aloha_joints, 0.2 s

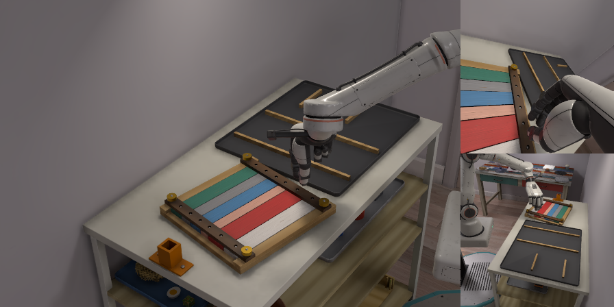R joints -31 7 109 -65 88 86, 537 128 94, 1 -1 -100, 41 -91 1, 8, tips 21 52 176, 34 81 178, 9 81 178, -14 57 94, -31 56 85. Torso joints 378. Base. Camera 140 1529 1132, 33 -77 -55, -93 -36 -4
[-0.544, 0.117, 1.900, -1.130, 1.531, 1.501, 0.06, 0.021, 0.052, 0.176, 0.034, 0.081, 0.178, 0.009, 0.081, 0.178, -0.014, 0.057, 0.094, -0.031, 0.056, 0.085, 0.378, 0.000, 0.000, 0.000]

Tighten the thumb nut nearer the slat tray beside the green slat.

[-0.516, 0.070, 1.956, -1.116, 1.380, 1.434, 0.06, 0.021, 0.051, 0.176, 0.034, 0.081, 0.178, 0.009, 0.081, 0.178, -0.014, 0.057, 0.094, -0.030, 0.056, 0.085, 0.378, 0.000, 0.000, 0.000]
